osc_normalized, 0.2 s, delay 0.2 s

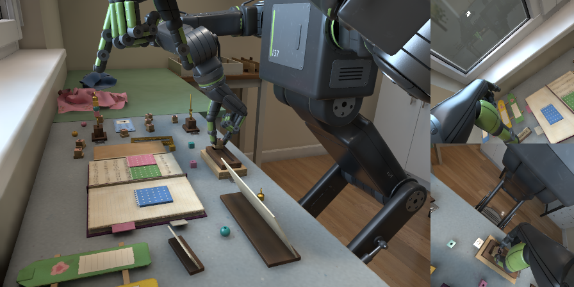R 286 51 56, 20 1 -98, -98 -5 -20, 4, tips 16 33 124, 16 59 125, 6 45 63, -10 43 56, -22 42 51. L 487 278 268, 0 0 -100, -100 0 0, 72, tips 15 12 123, 16 -105 124, 6 -43 74, -10 -40 66, -22 -39 60. Base. Camera 556 735 330, -33 -87 -36, -94 34 2

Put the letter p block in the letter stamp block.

[-0.006, -0.003, -0.008, 0.001, 0.026, 0.007, 1.00, 0.000, 0.000, 0.000, 0.000, 0.000, 0.000, 0.000, 0.000, 0.000, 0.000, 0.000, 0.000, 0.000, 0.000, 0.000, 0.000, 0.000, 0.000, 0.000, 0.000, 0.000, -0.49, 0.000, 0.000, 0.000, 0.000, 0.000, 0.000, 0.000, 0.000, 0.000, 0.000, 0.000, 0.000, 0.000, 0.000, 0.000, 0.000, 0.000, 0.000]
